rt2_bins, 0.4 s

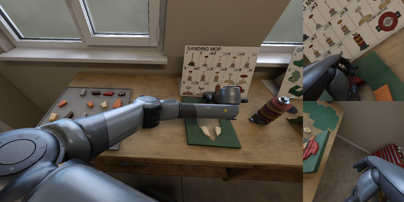R 488 -586 1181, -12 21 -97, -13 -97 -19, 96, tips 17 -13 122, 29 106 123, 6 107 125, -18 107 121. L 662 -111 801, 1 -1 -100, -91 -41 -1, 11, tips 17 -27 108, 25 -64 109, 6 -45 63, -14 -43 56. Base. Head 22 48. Camera 123 29 1340, 62 25 -74, 37 -93 0

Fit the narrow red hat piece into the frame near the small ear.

0 128 128 128 128 128 128 0 128 128 128 128 128 128 128 128 128 128 128 128 127 129 138 128 128 129 207 128 133 128 129 122 128 128 128 129 128 128 129 128 128 128 128 128
